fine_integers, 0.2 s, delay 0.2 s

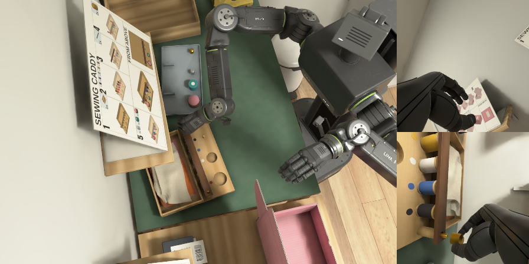R 607 -154 109, 24 -62 -75, 93 36 0, 7, tips 13 25 105, 13 52 106, 6 37 57, -8 35 51, -18 34 46. L 492 241 490, 84 4 -54, -54 -3 -84, 26, tips 13 -20 104, 18 -59 105, 4 -59 105, -11 -60 102, -23 -61 92. Base. Camera 776 379 1458, -14 -33 -93, -87 49 -4
60677,-15440,10925,14100,20493,-5311,655,1250,2526,10460,1289,5221,10567,560,3661,5722,-800,3456,5050,-1765,3369,4574,49165,24148,49041,-16536,15715,-8585,2616,1280,-2025,10439,1786,-5869,10520,357,-5931,10524,-1068,-5966,10241,-2310,-6075,9210,0,0,0

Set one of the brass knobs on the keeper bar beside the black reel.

60508,-15221,10549,13788,20428,-5371,0,1282,3228,10290,1334,4644,10470,557,3661,5733,-815,3404,5008,-1735,3376,4568,49163,24136,49043,-16522,15718,-8575,2593,1291,-2003,10442,1783,-5821,10536,355,-5925,10528,-1072,-5905,10166,-2304,-6060,9209,-7,-7,-1
